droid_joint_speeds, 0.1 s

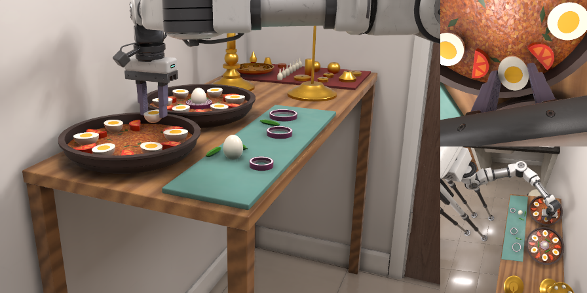R joints -35 90 96 79 -91 -84 38, 837 -45 75, 0 0 -100, 99 14 0, 40. Torso joints 677. Base. Camera 75 839 411, 52 -78 -35, -84 -54 -2

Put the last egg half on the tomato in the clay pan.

[0.00, -0.06, 0.03, 0.00, 0.05, 0.04, -0.01, 0.65, -0.001, 0.000, 0.000, 0.00]
